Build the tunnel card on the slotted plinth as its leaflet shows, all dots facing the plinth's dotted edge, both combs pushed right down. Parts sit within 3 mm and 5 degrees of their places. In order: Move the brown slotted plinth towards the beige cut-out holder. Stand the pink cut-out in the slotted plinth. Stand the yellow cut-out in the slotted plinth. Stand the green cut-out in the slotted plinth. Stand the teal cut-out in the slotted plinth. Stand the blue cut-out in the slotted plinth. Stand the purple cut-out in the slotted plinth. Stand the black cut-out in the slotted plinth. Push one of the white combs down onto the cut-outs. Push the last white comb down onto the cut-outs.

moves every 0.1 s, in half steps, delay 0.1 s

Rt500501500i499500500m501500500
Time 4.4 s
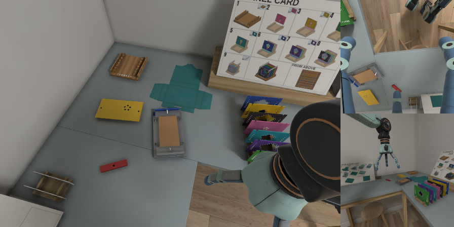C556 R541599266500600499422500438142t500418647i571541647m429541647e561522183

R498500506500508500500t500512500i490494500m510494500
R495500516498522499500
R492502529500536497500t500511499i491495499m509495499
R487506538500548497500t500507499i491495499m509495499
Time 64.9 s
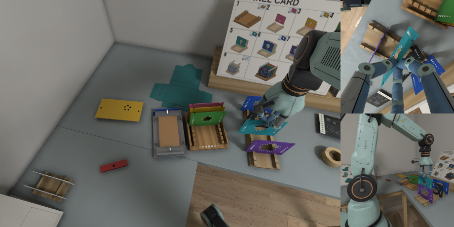C556 R571622326501600500506500600000t500491647i506505646m493504646e549524249

R401498527500490503500
R401504527500488503500
R404508527500488503500
R407514526500490503500
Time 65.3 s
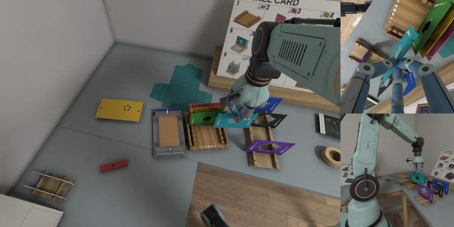C556 R548622332501600500497500600000t500491647i506504646m493504646e547525252

R425522522500492503500
R453526513
R478522506
R492510501
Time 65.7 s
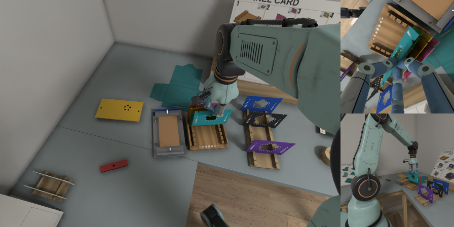C556 R536626336500600500493500600000t500491647i506504646m493504646e545527257

R498502499500498500500
hold
Ri493492495
R500504500
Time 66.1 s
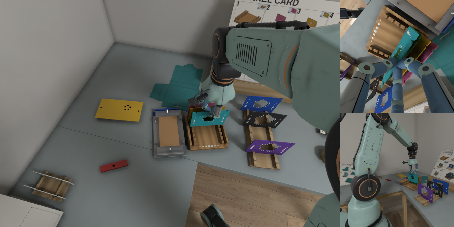C556 R536626335500600500492500600000t500491647i506504646m493504646e545527257

R501508498
R501510498m506493495
R501510498
R500512500
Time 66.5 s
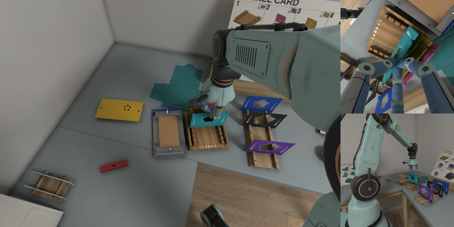C556 R536628335500600500493500600000t500491647i506504646m493504646e545527258

R500512500
R500510500
R500510500
R500512500t500509495i494492495m506494496
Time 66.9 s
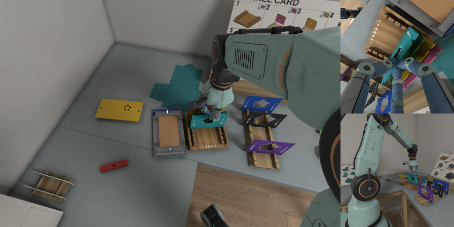C556 R536631335500600500493500600000t500491647i506504646m493504646e545528259

R500512500
R499512502
R500508503
R502504501
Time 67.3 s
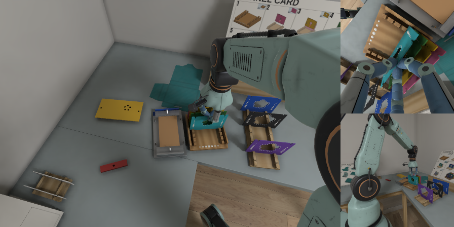C556 R536633335500600500493500600000t500491647i506504646m493504646e545528260

hold
hold
R498500499t500508496i495494496m504495497
R500500497t500503499i498497499m502498499
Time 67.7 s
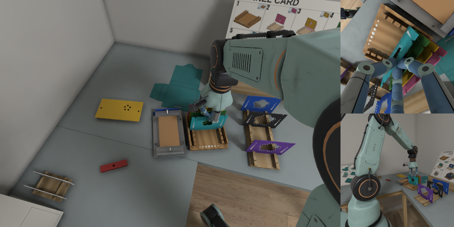C556 R536633335500600500493500600000t500491647i506504646m493504646e545528260

Rt500499500i501500500m499500500
R500496500t500497500i502501500m498501500
R500490500t500497500i503502500m497502500
R500484500
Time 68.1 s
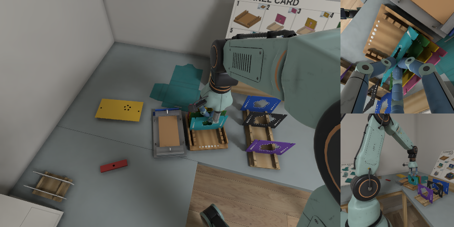C556 R536632335500600500493500600006t500487647i509506647m491506646e545528259

R500478500
R504474501i502501500m499500500
R529474511500502500500t500500499m499500500
R558478525500506500500m499500500
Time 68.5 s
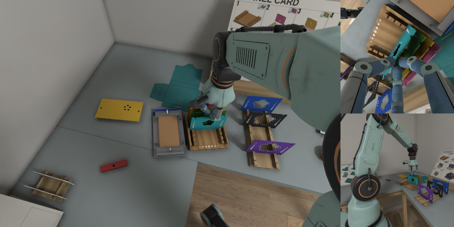C556 R539627336500600500493500600009t500487647i510507647m490506646e545527258

R581486534500508500500i501500500
R594494538500508500500
R598498541500510500500
R598500541500510497500
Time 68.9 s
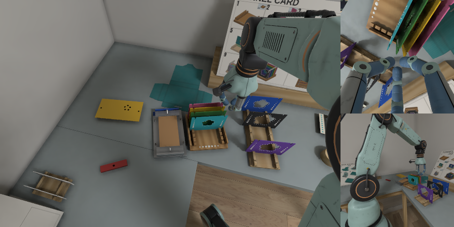C556 R561625345499600500501500600010t500487646i511507647m489506646e549530264

R598500539500510497500
R597502540501510498500
R595504539501510498500
R589506537501510498500
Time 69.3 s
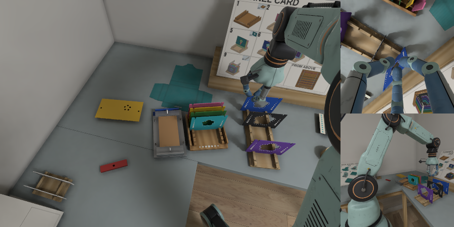C556 R581626354499600500508500600010t500487646i511507647m489506646e556534274

R569510528501508498500
R544510517501504498500
R520506510
hold
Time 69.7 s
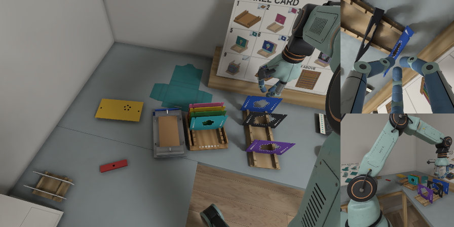C556 R590627357500600500511500599010t500487646i511507647m489506646e561538280

hold
hold
R500512500t500496500i504502500m496502500
R500522500
R498528499
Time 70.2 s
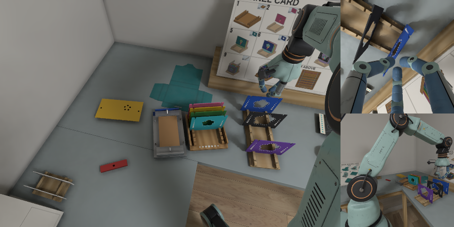C556 R590629357500600500511500599013t500485646i513507647m488507646e561538280

R498528499
R500522500
R500516500
R500508500
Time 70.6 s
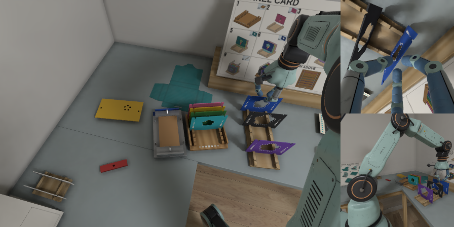C556 R590634357500600500511500599018t500483646i515509647m485508647e562539282

hold
R500500500
hold
Rt500504500i495497500m504498500
hold
Rt500504500m504498500
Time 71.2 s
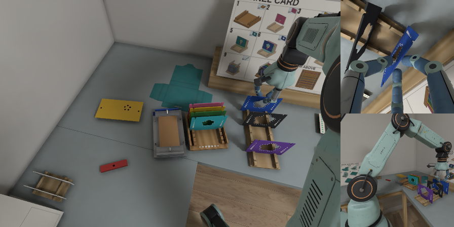C556 R590635357500600500511500599015t500485646i513508647m487508647e562539282

Rt500504500i495497500m504497500
Rt500504500i495497500m504497500
Rt500504500i495497500m504497500
Rt500499500i495497499m505497500
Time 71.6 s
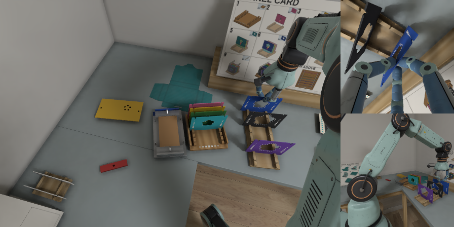C556 R590635357500600500511500599005t500489647i508505647m491505647e562539282

R500496500t500502499i496497498m503498498
R500490500t500506497i493495495m507496495
R500480500t500509496i491494494m509495494
R498466499i491495494
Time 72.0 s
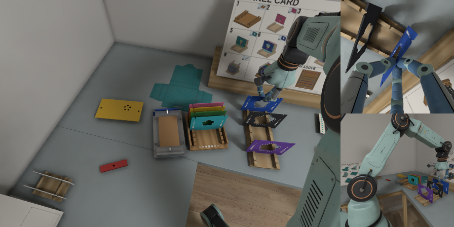C556 R589632357500600500511500599001t500490647i506504647m493504646e562539281

R492442497
R485422494i491494494
R466418483500496500500
R446422473500494500500
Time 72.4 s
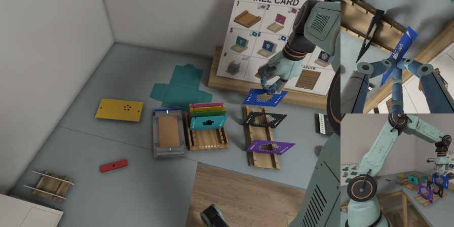C556 R586617355500600501510499600000t500490646i505504647m493504646e559535275

R429436466499494502500
R419452461497492500500
R413466457497490500500
R408476453499490502500
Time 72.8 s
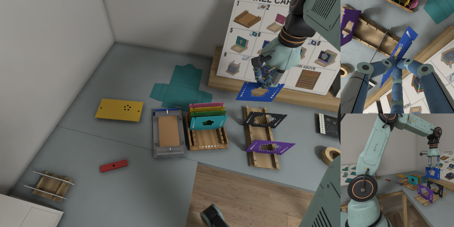C556 R571607348500600500505500600000t500490646i505504647m493504646e552529263

R407484455499492502500
R407490455499492502500
R405496454499490502500
R408502456499490502500
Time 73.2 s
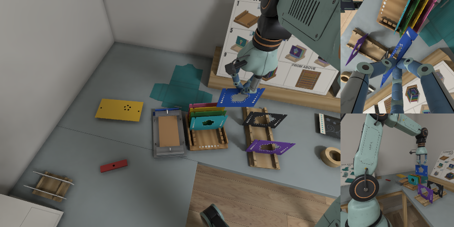C556 R551604338500600500498500600000t500490646i505504647m493504646e547525251

R427528465499492502500
R448558477
R471582489499498502500
R492590497
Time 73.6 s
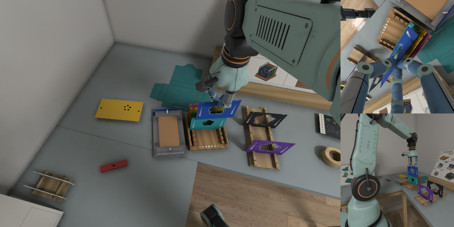C556 R536615331501600500493501600000t500490646i505504646m493504646e546525250

R500574500
R500550500502500501500
R500524500
hold
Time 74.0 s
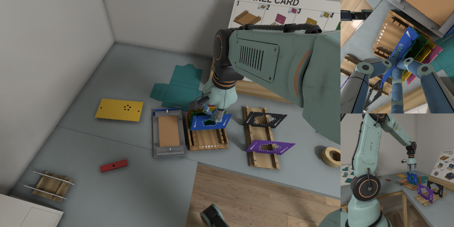C556 R536626331500600500493500600000t500490646i505504646m493504646e545526254

R501500498
hold
R500500500
R500504500
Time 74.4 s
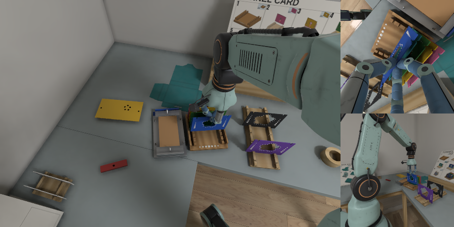C556 R536627331500600500493500600000t500490646i505504646m493504646e545526253

R501510498499498502500
R501512498
R501512498
R500510500
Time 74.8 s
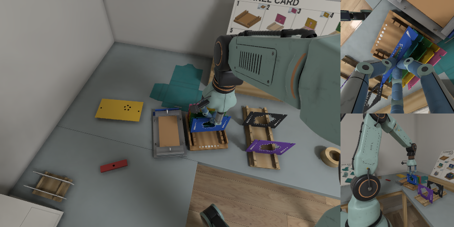C556 R536629331499600499492501600000t500490646i505504646m493504646e545526254

R500510500
R500512500
R500512500
R499512502
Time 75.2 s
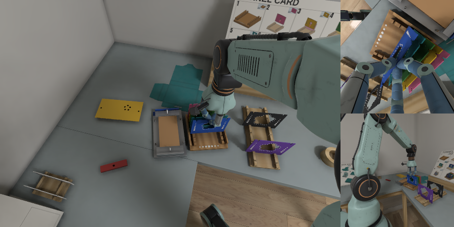C556 R536631331499600499492501600000t500490646i505504646m493504646e545527255

R499510502
R500510500
hold
hold
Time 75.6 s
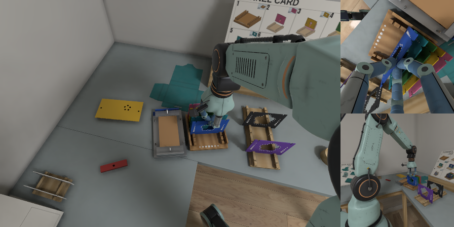C556 R536633331499600499492501600000t500490646i505504646m493504646e545527256

Ri492495495
Rt500503499i496497498m504498498
R501500498t500499500i501500500m499500500
R501498498t500498500i502501500m498501500
R500496500t500497500i503502500m497502500
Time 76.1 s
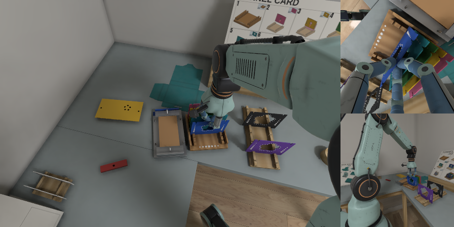C556 R536633330499600499492500600004t500488647i507505647m492505647e545527256

R500490500
R500484500
R500478500t500501500m499500500
R504474498i502501500m499500500
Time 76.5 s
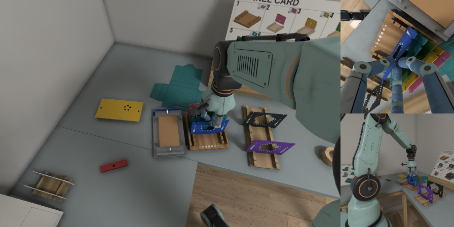C556 R536630331499600500492500600008t500486647i509506647m490506646e545526255

R525476489500502500500t500501500
R550482482500506500500m499501500
R573488474500508500500i501500500
R584492469500510500500
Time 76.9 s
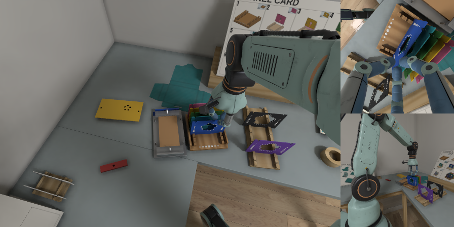C556 R549626326499600500497500600009t500488647i511507647m489506646e547525249

R589496466500510497500
R592500465500510497500
R589502468500510497500
R589502468500510497500
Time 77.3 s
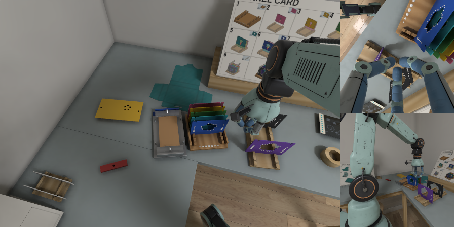C556 R566625320499600500503500600009t500487647i511507647m489507646e548523244

R587504469500510497500
R580506471500510497500
R561508477498508499500
R538510485
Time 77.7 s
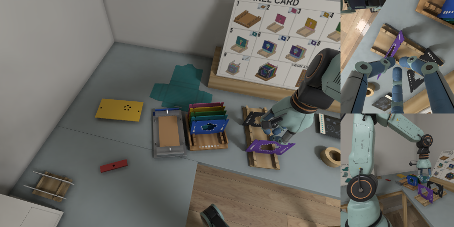C556 R582626314499600500510500599009t500487647i511507647m489507646e549523245

R516506495500502497500
hold
R500500500
hold
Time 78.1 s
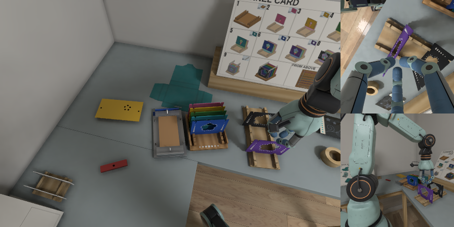C556 R584627313500600500511500599009t500487647i511507647m489507646e549523245

R500502500t500495500i504502500m496502500
R500512500
R501522498
R503528500t500499500
R500528500
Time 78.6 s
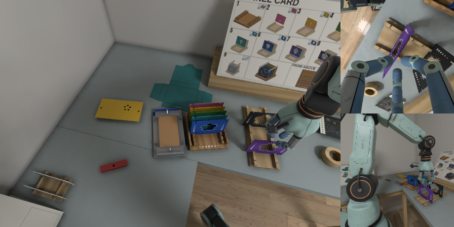C556 R585631313500600500511500599018t500483647i514508647m485508646e550524247

R500522500
R500516500
hold
hold
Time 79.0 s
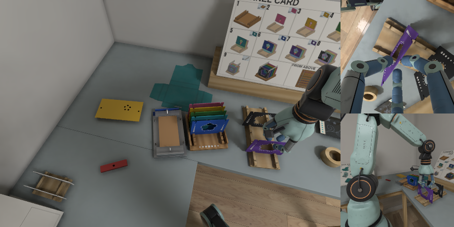C556 R585635313500600500511500599018t500483647i515509647m485509647e550524249

hold
Rt500506500i495497500m504498500
hold
Rt500506500i495497500m504497500
Rt500506500i495497500m504497500
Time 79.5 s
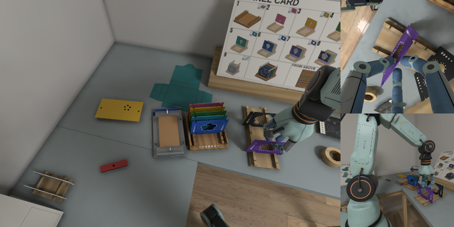C556 R585635313500600500511500599010t500488647i511507647m488507647e550524249

Rt500506500i495497500m504497500
Rt500501499i494496499m505497500
Rt500503498i496497497m503498498
R500496500t500507496i493495495m506496496
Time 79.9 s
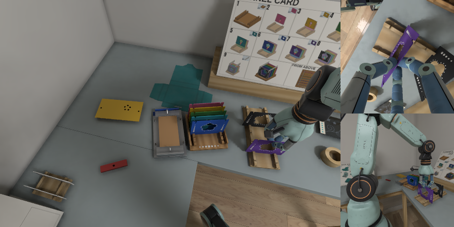C556 R585635313500600500511500599004t500490648i507505648m491505648e550524249

R500486500t500510495i492494494m507495494
R500472500i493494495
R488460503i493493495
R469450509500496500500t500508496i492494495m507495496
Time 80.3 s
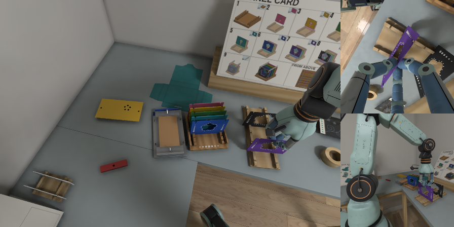C556 R584629313500600500511500599001t500491647i506505646m493505645e549524246

R444452516500494500500
R422466523500492500500
R410482526499490502500
R406492528499488502500
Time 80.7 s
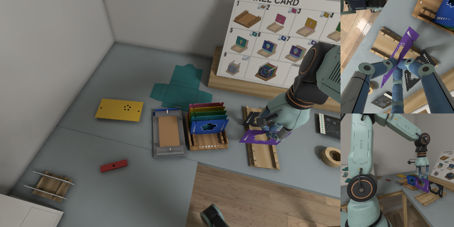C556 R571622317501600500506500600001t500491647i506505646m493505646e547523241

R403498529499488502500
R405502530500490503500
R406508528500490503500
R411516527500490503500
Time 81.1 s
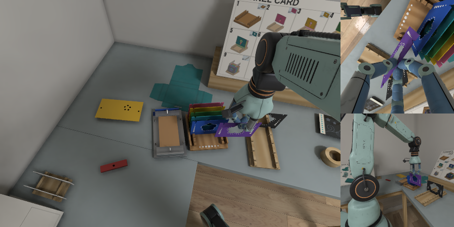C556 R550621323501600500498500600001t500491647i506505646m493505646e547524244

R428522522500492503500
R453526513
R478522506502498501500
hold
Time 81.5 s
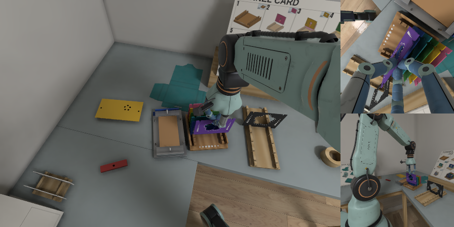C556 R537626327501600500493500600001t500491647i506505646m493505646e546525250

hold
hold
R500502500499500502500
R501506498500498503500
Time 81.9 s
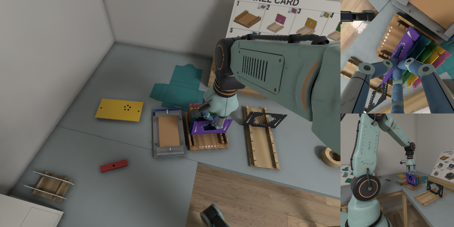C556 R537627327500600500493500600001t500491647i506505646m493505646e546525250

R502510497500498503500
R501510496
R500512497
R501512498
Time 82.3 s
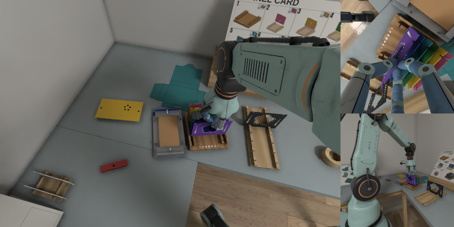C556 R537629326499600500492500600001t500491647i506505646m493505646e546525250

R500510500
R500510500
R500512500
R499512502
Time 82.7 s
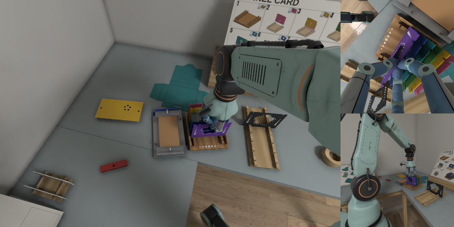C556 R537631326499600500492500600001t500491647i506505646m493505646e546525251

R499512502
R502508501
R502504501
hold
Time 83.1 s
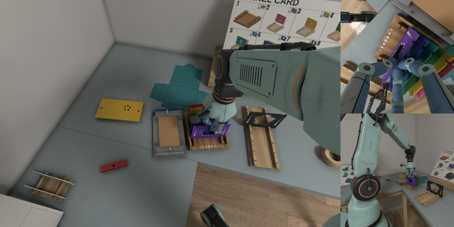C556 R537633326499600500492500600001t500491647i506505646m493505646e546526252

hold
R498500499t500507497i494494496m506496497
R500500497t500502499i498498499m502498499
R500498497t500499500i501500500m499500500
